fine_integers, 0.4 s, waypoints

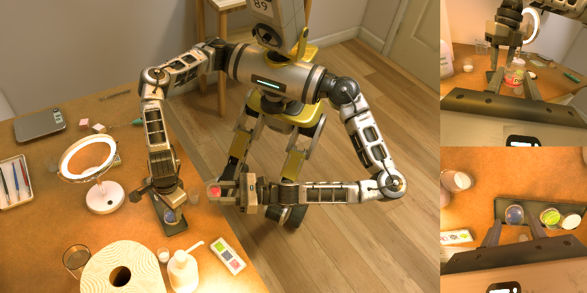R 566 -87 804, 0 0 -100, -31 -95 0, 53. L 477 4 842, 47 -88 0, -88 -47 0, 40. Base. Camera 992 304 1706, -59 -32 -75, -48 88 0
56568,-8691,80405,31029,-4871,41,5268,47706,406,84181,15632,-9324,15578,3959,0,0,0

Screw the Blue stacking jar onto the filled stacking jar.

56568,-8691,78005,31034,-4884,44,5268,45119,143,86581,14599,-10161,14661,2972,38,9,5
